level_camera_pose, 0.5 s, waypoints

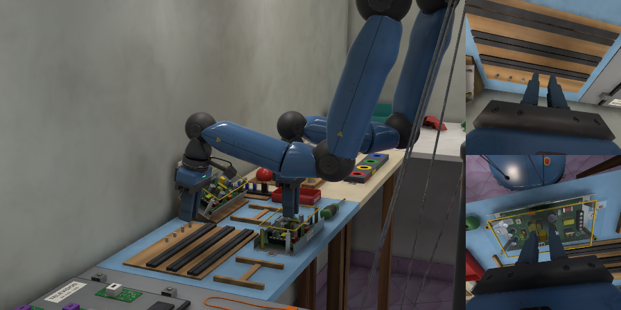R 145 576 1703, 0 100 0, -43 0 -90, 24. L -112 555 1617, -15 99 7, -43 0 -90, 20. Base. Camera 650, 0 24 97, 100 1 0
R536644676500600500457500410024 L472639654485599507457500410020 B500500500

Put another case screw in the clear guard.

R539635681499600500458500409045 L467641677
